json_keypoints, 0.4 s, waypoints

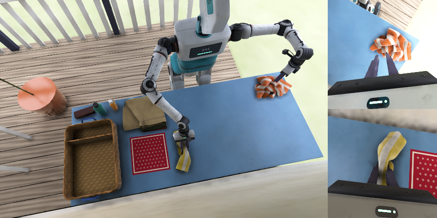R 678 -250 27, 50 -3 -86, -5 -100 0, 22. L 378 470 208, 0 0 -100, -53 85 0, 27. Base. Camera 850 -400 1296, -37 6 -93, 22 98 -3
{"right": {"points": [617.6, -246.8, 131.3, 678.9, -229.3, 27.4, 676.5, -271.6, 27.5]}, "left": {"points": [377.6, 470.5, 328.1, 365.3, 490.0, 208.0, 390.2, 450.5, 208.2]}, "base": [0.0, 0.0, 0.000]}

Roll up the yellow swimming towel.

{"right": {"points": [618.1, -247.7, 129.6, 679.6, -209.4, 25.5, 675.8, -291.7, 25.6]}, "left": {"points": [377.9, 470.5, 328.1, 365.6, 490.0, 208.0, 390.5, 450.5, 208.1]}}
